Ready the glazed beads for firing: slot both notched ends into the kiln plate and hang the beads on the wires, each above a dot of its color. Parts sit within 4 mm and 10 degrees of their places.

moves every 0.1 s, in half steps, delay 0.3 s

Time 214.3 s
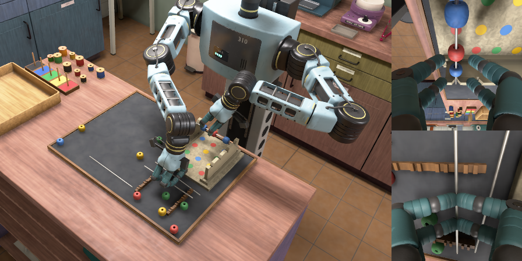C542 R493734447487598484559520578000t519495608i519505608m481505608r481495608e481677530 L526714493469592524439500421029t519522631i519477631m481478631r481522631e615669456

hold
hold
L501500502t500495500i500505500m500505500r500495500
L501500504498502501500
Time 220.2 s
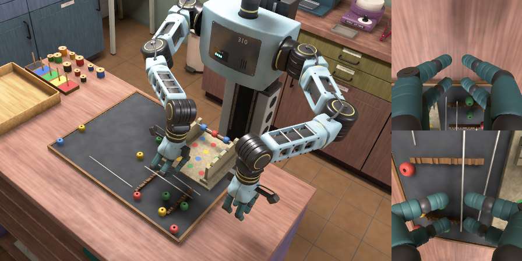C542 R493722447488598484559520578016t519484609i519516609m481516609r481484609e479672530 L542713410500600500439500421012t519514632i519486631m481486631r481514631e605665454

Rt500495507i500506507m500506507r500494507
Rt500480518i500521519m500521519r500479519
Rt500463521i500539522m500539522r500461522
Rt500459513i500540515m500540515r500460515
Rt500472505i500532505m500532505r500468505
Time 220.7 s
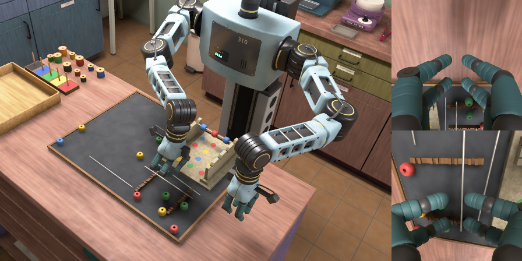C542 R493722447488598484559520578021t519481614i519519613m481518613r481482613e479672530 L542713410500600500439500421012t519514632i519486631m481486631r481514631e605665454

Rt500487500
Rt500495499
Rt500497499
R499496504t500504500i500494500m500494500r500506500
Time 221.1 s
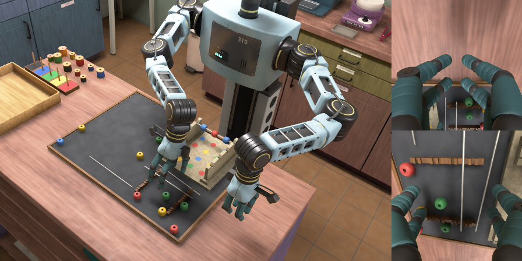C542 R493722447488598484559520578107t519438632i519561632m481561632r481439632e479672530 L542713410500600500439500421012t519514632i519486631m481486631r481514631e605665454

R499488504t500512500i500488500m500488500r500512500
R499476504i500489500m500489500r500511500 L497500505
R499458504499500502500t500510499i500489499m500489499r500511499 L491502511
R500442506499498502500t500511500i500489500m500489500r500511500 L478506519
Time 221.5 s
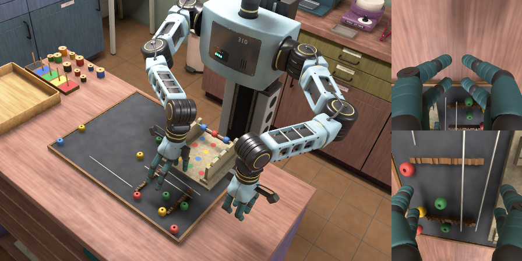C542 R493722447488598484559520578103t519440632i519560632m481560632r481440632e479672530 L542713410500600500439500421012t519514632i519486631m481486631r481514631e605665454

R498432513500494506500t500512500i500489500m500489500r500511500e496474499 L460510533
R494428521501486510500t500512500i500488500m500488500r500512500e490474503 L443516546499498498500e467504495
R489438534504476520500t500511500i500489500m500489500r500511500e478478509 L422524562497498497500
R487450548506468527500t500512500i500489500m500489500r500511500e467480514 L409528575
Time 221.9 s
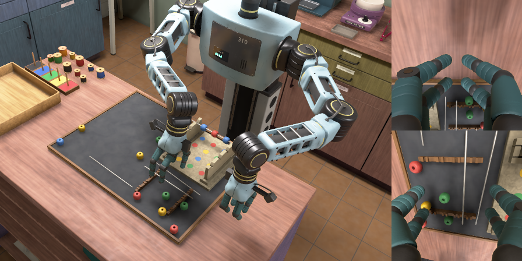C542 R493715447487598484559521578079t519453631i519549631m481548631r481452631e479669530 L540713411500600500439500421012t519514632i519486631m481486631r481514631e605665454

R485468561506458536500t500512500i500488500m500488500r500512500e454488520 L399532582497500497500
R481480570508450541500t500510500i500488500m500488500r500512500e445492527 L399532582
R480488575509446543500t500505500i500494500m500495500r500505500 L407530575497500497500
R483492578509444545500t500503500i500494500m500494500r500506500e442478538 L421526565
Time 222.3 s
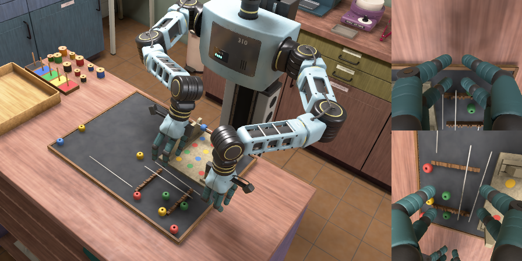C542 R491704454476595482541527587048t519469631i519534631m481534631r481466631e473665532 L525718423502600498439500420012t519514632i519486631m481486631r481514631e595666453

R484496580510444547500t500504499i500495499m500495499r500505499e447464539 L440518551
R484496580512442547500t500507498i500490497m500490497r500510497 L458512535
R484498580512444547500t500501500i500499500m500499500r500501500 L477506521
R486496579512444547500t500498501e460450543 L489502512
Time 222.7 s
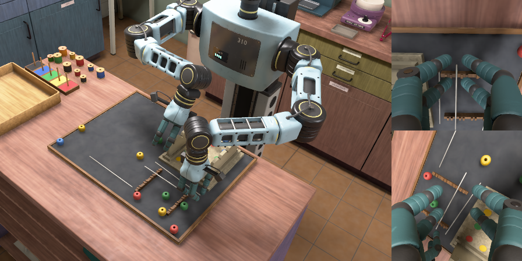C542 R488702466458587475504529596034t519476631i519526631m481526631r481474631e463662538 L511723434504600497440500420012t519514632i519486631m481486631r481514631e583668455

R486498581510444547500i500503501m500503501r500497501e462446547
R486500581509444545500e466450548
R489508576510448541500t500499500
R491516567509454537500
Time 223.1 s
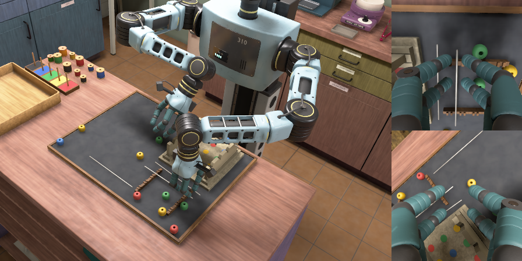C542 R485701478446575463465520592031t519477631i519524631m481524631r481476631e455654546 L508724436504600497439500420012t519514632i519486631m481486631r481514631e581669455

R493530554508464529500
R495544541507474523500
R497560526504484513500
R498570515502492508500
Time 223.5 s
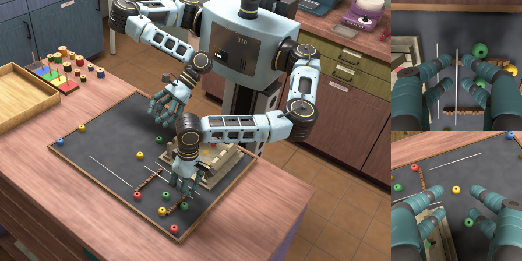C542 R483703488442565451440507580032t519476631i519524631m481524631r481476631e451650552 L508724436504600497439500420012t519514632i519486631m481486631r481514631e581669455

R500568506
R501562504
R501546504
R501534504
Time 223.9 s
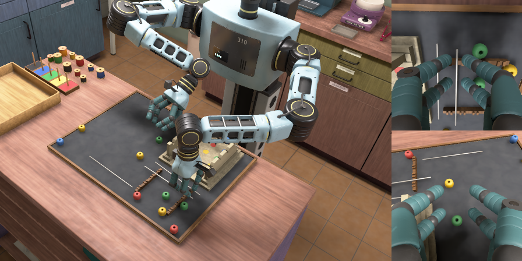C542 R482714492442562447433500574032t519476631i519524631m481524631r481476631e450654552 L508724436504600497439500420012t519514632i519486631m481486631r481514631e581669455

hold
hold
hold
hold
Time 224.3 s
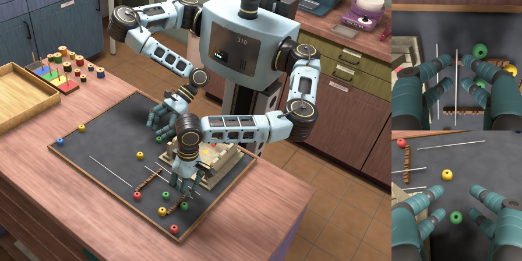C542 R482721492442562447433500574032t519476631i519524631m481524631r481476631e450657550 L508724436504600497439500420012t519514632i519486631m481486631r481514631e581669455

hold
hold
R502500499 L502500501
hold
hold
L502498501
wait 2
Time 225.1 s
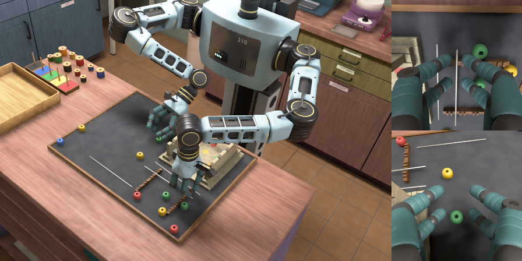C542 R482721492442562447433500574032t519476631i519524631m481524631r481476631e451657550 L508724436504600497439500420012t519514632i519486631m481486631r481514631e581669455

hold
L501502502494500502500
L501508504490500507500
R501506502 L503516503483502513500
R503514503 L504522505480502516500
R503526503 L504524505481502514500
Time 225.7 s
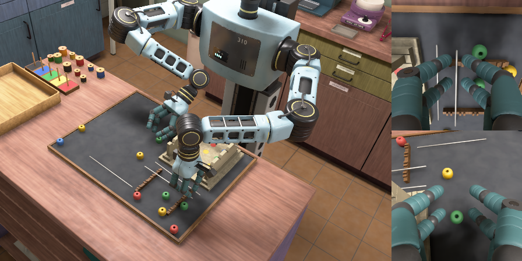C542 R482721492442562447433500574032t519476631i519524631m481524631r481476631e451657550 L508725436503600495439497420012t519514632i519486631m481486631r481514631e582669455

R503532503 L502524506486500510500
R501530502 L501520504
R501520502 L501514502
R501512502
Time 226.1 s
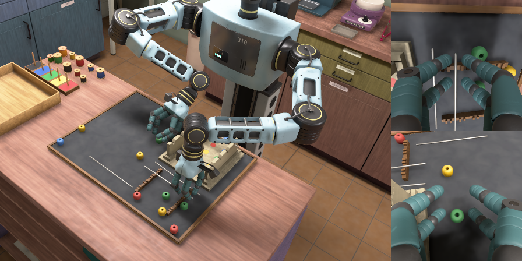C542 R483724492442562447433500574032t519476631i519524631m481524631r481476631e451658550 L508728436495599485439485422012t519514632i519486631m481486631r481514631e586670454

L501502502
hold
hold
Rt500505500i500495500m500495500r500505500 Lt500494500i500505500m500505500r500494500
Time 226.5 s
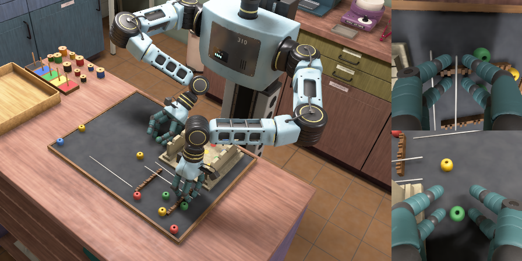C542 R483728492442562447433500574032t519476631i519524631m481524631r481476631e452661549 L508730436494598483440483422012t519514632i519486631m481486631r481514631e588671454

hold
Rt500505500i500495500m500495500r500505500 Lt500494500i500505500m500505500
Rt500505500i500495500m500495500r500505500 Lt500494500i500505500m500505500r500494500
Rt500503499i500496499m500495499r500504499 Li500505500m500505500r500495500
Rt500504498i500494498m500494498r500506498 Lt500497498i500504498m500504498r500496498
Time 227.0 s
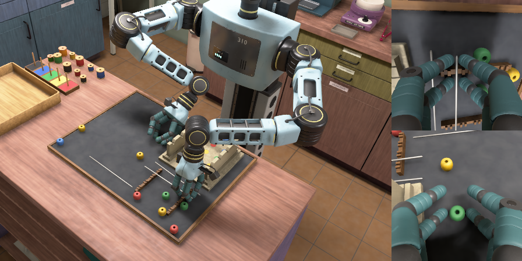C542 R483728492442562447433500574023t519480631i519520631m481520631r481480631e452661548 L508731436494598483440483422003t519508632i519490631m481490631r481509631e588671454

R501498502t500504499i500494498m500493498r500507498 Lt500496497i500507496m500507496r500494496
R501492502 L501496502
R499486502499500498500t500502500 L501490502m500506497
R496478501498502492500 L501482504m500505498r500495498
